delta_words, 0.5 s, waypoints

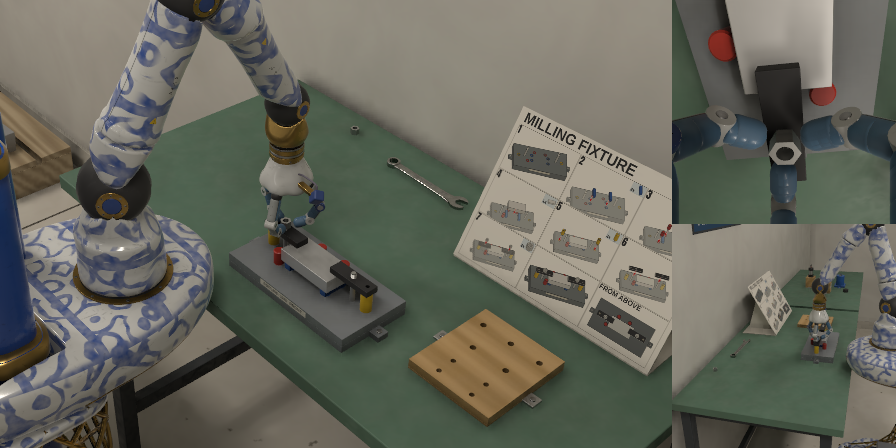R -48 1110 1483, 0 100 0, -99 0 -12, 25, tips 0 -21 133, 17 10 132, -18 10 133. Base. Camera 1196, 2 60 80, 100 -4 0

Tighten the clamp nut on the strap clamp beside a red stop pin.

R down 1 ccw 2 close 10t500506500i496498501m505498500
